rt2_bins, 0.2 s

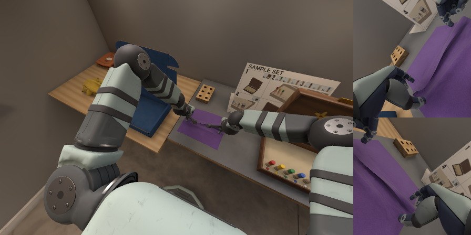R 545 -56 29, -2 0 -100, 100 -1 -2, 27, tips 12 12 104, 13 66 106, 5 37 62, -9 34 55. L 549 136 30, -1 0 -100, -99 15 1, 27, tips 12 -12 105, 12 -67 106, 5 -37 62, -8 -34 55. Base. Head 24 55. Camera 121 30 649, 52 23 -82, 41 -91 0

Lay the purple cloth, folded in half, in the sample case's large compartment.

0 127 128 121 128 128 128 170 128 128 128 128 128 128 128 128 128 128 128 128 128 128 121 128 128 128 170 128 128 128 128 128 128 128 128 128 128 128 128 128 128 128 128 128
